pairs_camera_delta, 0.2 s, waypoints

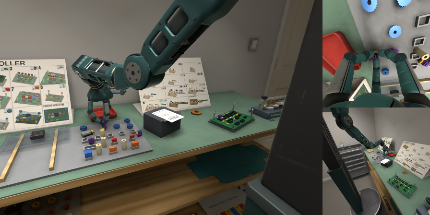R -250 51 761, -3 93 36, -29 34 -89, 13, tips 0 -14 152, 13 7 153, -13 7 152. Base. Camera 365, 3 -93 -36

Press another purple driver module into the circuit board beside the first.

position x=+15 y=-39 z=-12 grip=-13 thumb thumb_x=+0 thumb_y=+7 thumb_z=-3 index index_x=-12 index_y=-7 index_z=-6 middle middle_x=+10 middle_y=-5 middle_z=-5 | base forward=+0 left=+0 turn_left=+0.0
